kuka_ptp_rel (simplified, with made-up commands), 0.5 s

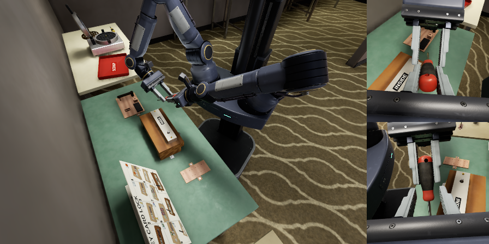R joints 3 24 -36 120 44 75 26, 330 -204 198, 1 84 -53, 100 -2 0, 41. L joints -3 49 39 119 65 3 52, 330 -172 207, 0 -83 -56, -100 1 0, 26. Torso joints 436. Base. Camera 805 262 783, -51 -40 -76, -60 80 -1

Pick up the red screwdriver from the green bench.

R: PTP_REL {A1 5.79, A2 -3.89, A3 -3.81, A4 -10.40, A5 -7.95, A6 13.56, A7 2.63}
L: PTP_REL {A1 -9.63, A2 -5.57, A3 -12.79, A4 -2.22, A5 -2.42, A6 9.63, A7 6.14}
L: GRIP(1.4)
